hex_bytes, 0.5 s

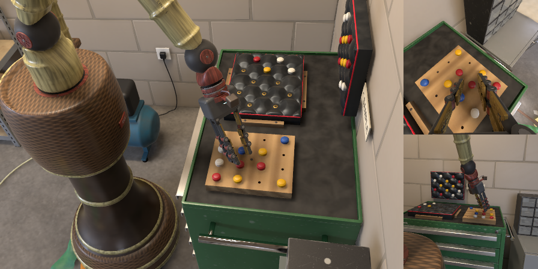R 10 842 690, 28 87 -40, -82 0 -57, 36. Camera 899, -8 74 67, 99 11 0

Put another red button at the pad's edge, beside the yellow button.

74981A9297EF7FF818BA2
